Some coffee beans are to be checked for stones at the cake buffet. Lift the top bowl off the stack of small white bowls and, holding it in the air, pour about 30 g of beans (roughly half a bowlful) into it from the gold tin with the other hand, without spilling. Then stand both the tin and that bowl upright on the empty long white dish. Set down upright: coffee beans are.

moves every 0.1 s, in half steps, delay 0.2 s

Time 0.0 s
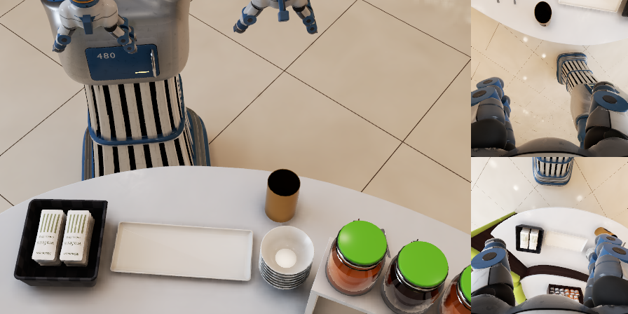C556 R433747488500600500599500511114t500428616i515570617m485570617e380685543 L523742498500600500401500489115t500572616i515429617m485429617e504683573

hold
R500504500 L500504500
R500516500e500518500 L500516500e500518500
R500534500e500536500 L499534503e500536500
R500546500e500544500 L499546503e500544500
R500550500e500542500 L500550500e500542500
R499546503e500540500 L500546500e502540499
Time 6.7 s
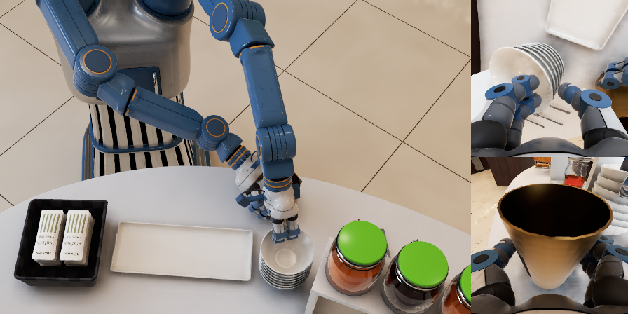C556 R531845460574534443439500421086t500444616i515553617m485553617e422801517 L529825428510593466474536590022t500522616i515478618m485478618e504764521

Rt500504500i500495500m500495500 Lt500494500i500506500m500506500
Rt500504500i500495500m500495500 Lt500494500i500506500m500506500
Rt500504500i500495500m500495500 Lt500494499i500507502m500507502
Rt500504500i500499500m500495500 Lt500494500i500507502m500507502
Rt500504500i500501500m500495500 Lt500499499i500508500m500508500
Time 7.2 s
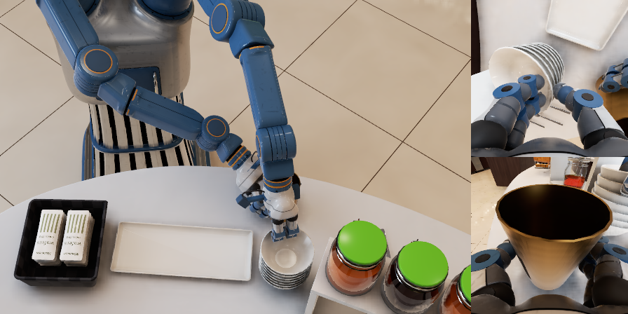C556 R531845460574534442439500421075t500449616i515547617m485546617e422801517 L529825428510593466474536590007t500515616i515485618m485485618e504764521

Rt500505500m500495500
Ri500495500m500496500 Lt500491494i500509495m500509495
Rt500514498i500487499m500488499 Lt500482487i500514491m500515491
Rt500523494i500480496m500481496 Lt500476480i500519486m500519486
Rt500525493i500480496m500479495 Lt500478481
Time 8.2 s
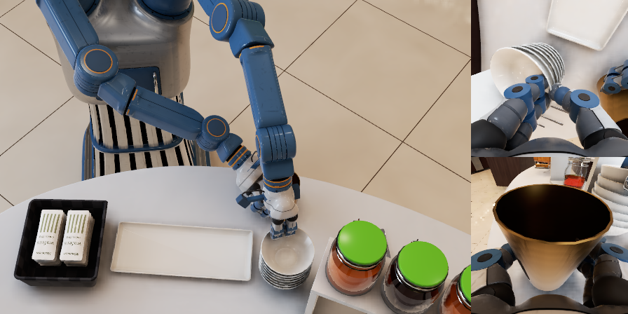C556 R531845460574534442439500421066t500455615i515544617m485543617e422801517 L529825428510593465474536590000t500510615i515491619m485491619e504764521

R492488503498498501500 L498496501497500499500
R482476505498500504500 L500490500493500497500
R461468502493502507500 L501482502488502496500
R441468501488502511500e433472465 L499476503479506495500
R419476494482504517500 L501468504477508494500t500481484i502520486m498520486
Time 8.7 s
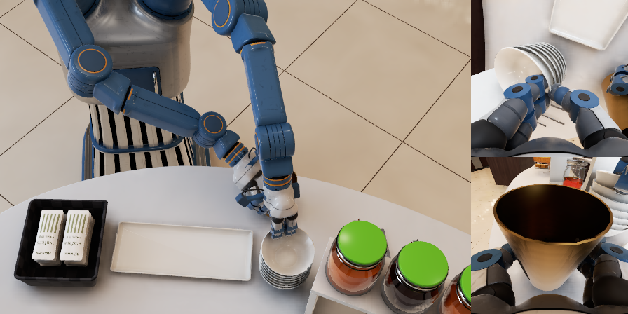C556 R528842460574535442439497421066t500455615i515544617m485543617e419799515 L529824428511592462475540588000t500510614i515491619m485491619e505761522

R406486489479504522500 L499462506475512495500
R405492485477504523500 L498456508475516495500e531450542
R413496486479504522500 L497452509481518496500
R436496490482504517500 L498460508486514497500
R457496493488502511500 L499472506490510500500t500483486
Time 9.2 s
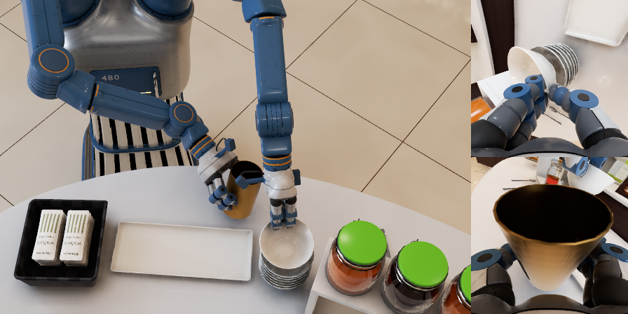C556 R505837458565536433439472426066t500455615i515544617m485543617e400790506 L529815429510580441487559579000t500509614i514490620m485490620e512745532

R478498496 L499486503494506499500
hold
hold
hold
hold
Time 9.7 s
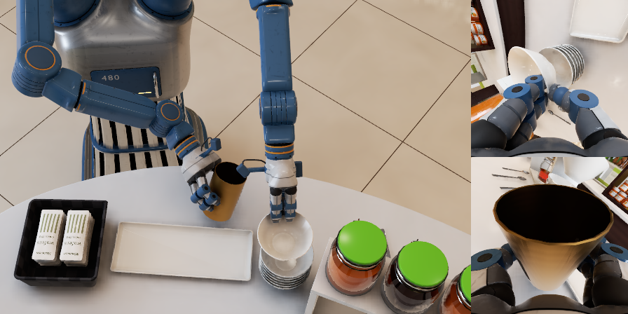C556 R497837457562535430440463429066t500455615i515544617m485543617e393787505 L529810430506577436493564576000t500509614i514490620m485490620e516741537

R491494490497500502500 L496498505498506501500i503521485m497521485
R479492476493500507500 L492498510498512501500
R464486457491500511500e481484496 L486498519498520501500
R454482442487500513500 L479498526497530502500
R445478433484500516500 L479498529497534502500
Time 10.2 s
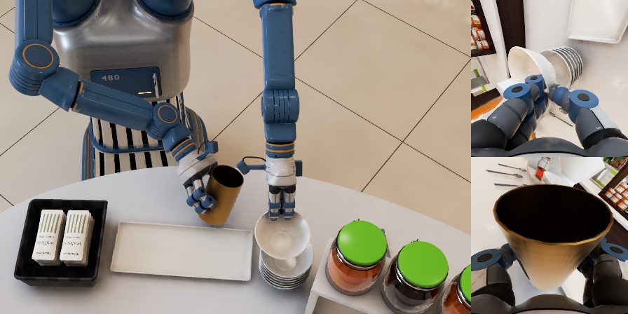C556 R494836453560535428442458430066t500455615i515544617m485543617e392785504 L527810431502576436497564576000t500509614i514490620m485490620e518741538

R443478430482500517500 L479500529497536502500
R441478427482502517500 L477502530495536503500
R441478427484502516500 L475506531495536503500
R442476428484500516500 L475520531497538502500
R441478431483500518500 L477532530497538502500
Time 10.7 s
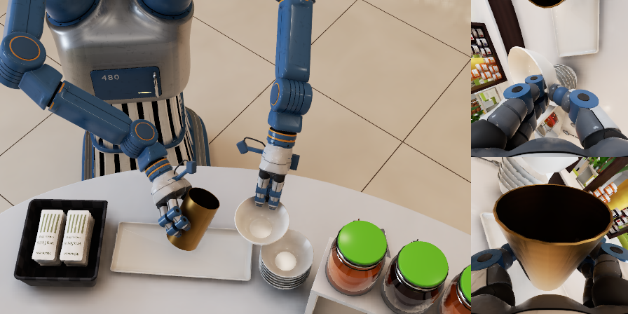C556 R478831433555532423449440439066t500455615i515544617m485543617e386778504 L521811439479574436521567571000t500509614i514490620m485490620e529745547

R447478437482500517500 L476542528495536503500t500483487i504521485
R460478448482500517500 L477548530495536503500
R478480471480502521500 L477552530497536502500
R499480496479502522500 L477552530497536502500
R517482515477500523500 L476548528497534502500
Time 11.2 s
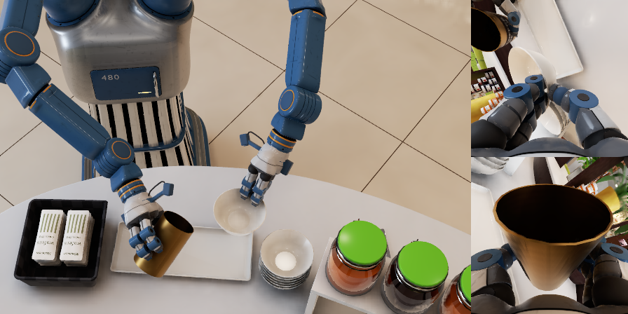C556 R464825416549528418461423450066t500455615i515544617m485543617e383775504 L515822448456572445543570558000t500508614i515490620m485490620e538759551

R525482526475500524500e526484502 L479542526497530502500
R528482531475500524500 L485532520497522502500i505522484m496522484
R530484530477500523500 L492520513499514503500
R533484531477500523500 L494508506499508503500
R531488532478502525500
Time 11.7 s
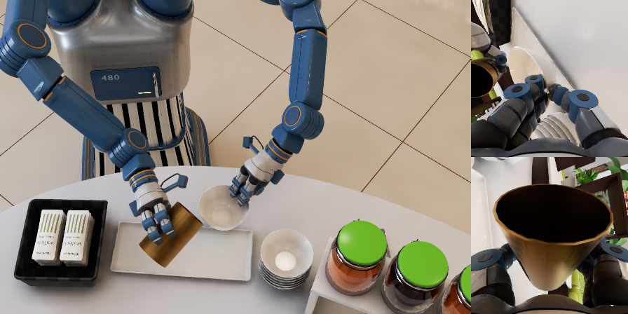C556 R470820421544519412481407470066t500455615i515544617m485543617e389770504 L510833454442569457555572542000t500508614i515490620m485490620e541773551

R531490532477502523500 L499498503500500500500
R531494532479500522500
R524496525484500516500
R513496515490500509500
R506498508
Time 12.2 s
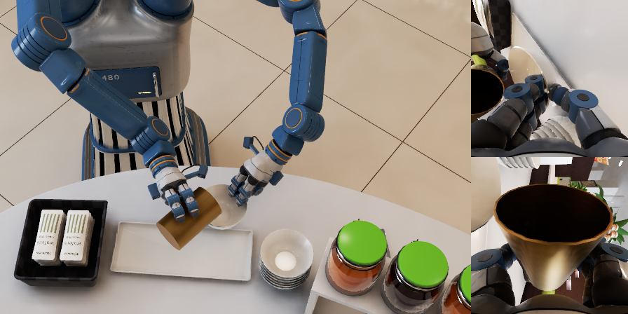C556 R479818429541510409502401490066t500455615i515544617m485543617e400766506 L509834454441569459556572541000t500508614i515490620m485490620e541774551

hold
hold
hold
Lt500484488m495522484
hold
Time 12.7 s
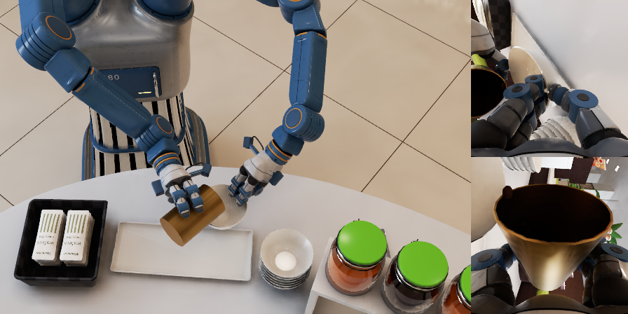C556 R480818431540508409505400493066t500455615i515544617m485543617e402766506 L509834454441569459556572541000t500508614i515490620m485490620e541774551

hold
hold
hold
hold
Li506522483
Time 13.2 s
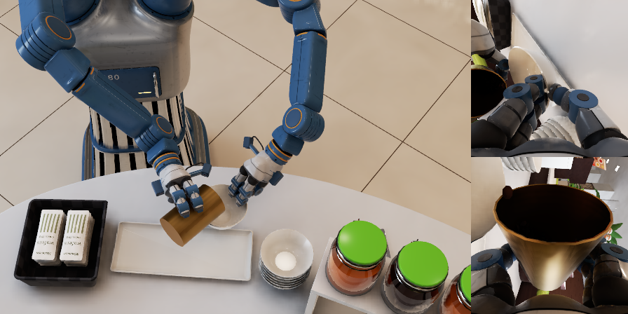C556 R480818431540508409505400493066t500455615i515544617m485543617e402766506 L509834454441569459556572541000t500508614i515490620m485490620e541774551

hold
hold
hold
hold
hold
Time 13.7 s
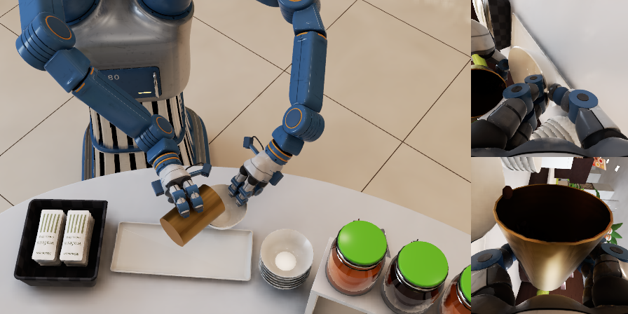C556 R480818431540508409505400493066t500455615i515544617m485543617e402766506 L509834454441569459556572541000t500508614i515490620m485490620e541774551

hold
hold
hold
Lt500485488i506523483m494523483
hold
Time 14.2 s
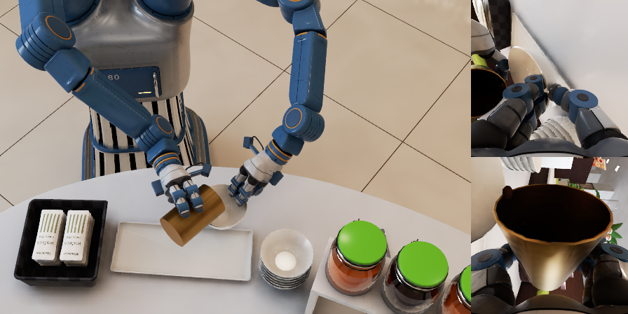C556 R480818431540508409505400493066t500455615i515544617m485543617e402766506 L509834454441569459556572541000t500508614i515490620m485490620e540774551

hold
hold
hold
hold
hold
